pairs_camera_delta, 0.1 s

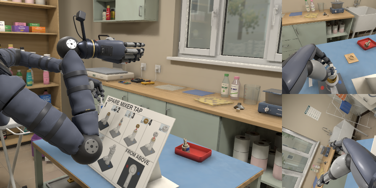R -50 -182 967, 40 -28 87, 90 27 -33, 96, tips 15 -12 123, 21 106 124, 4 106 125, -13 107 122, -28 104 102. L -202 21 1340, 41 89 -20, -71 17 -69, 0, tips 15 -35 124, 16 -55 126, 6 -44 65, -10 -42 57, -21 -41 52. Base. Camera 527, 3 -98 -21

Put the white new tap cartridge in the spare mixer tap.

R: position x=-1 y=+0 z=+0 | L: position x=+0 y=+5 z=+0 rotation rx=+0.0 ry=+0.0 rz=-0.1 thumb thumb_x=+1 thumb_y=-7 thumb_z=-2 index index_x=+1 index_y=+8 index_z=-3 middle middle_x=+0 middle_y=+0 middle_z=+0 ring ring_x=+0 ring_y=+1 ring_z=+0 little little_x=+0 little_y=+1 little_z=+0
